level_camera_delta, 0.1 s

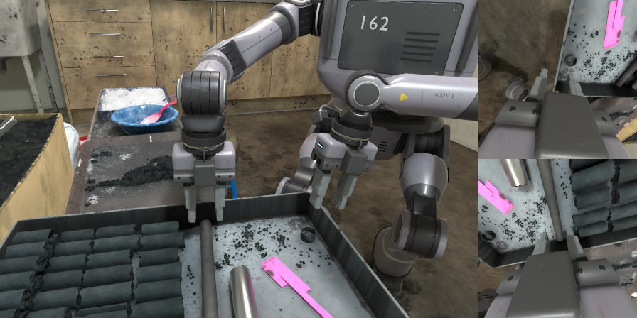R -48 328 457, 0 100 1, -99 1 -12, 36. L 177 329 506, -14 99 -3, -97 -15 -21, 39. Camera 402, 1 44 90, 100 -3 0

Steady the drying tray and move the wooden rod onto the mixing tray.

R500519500 L496521499
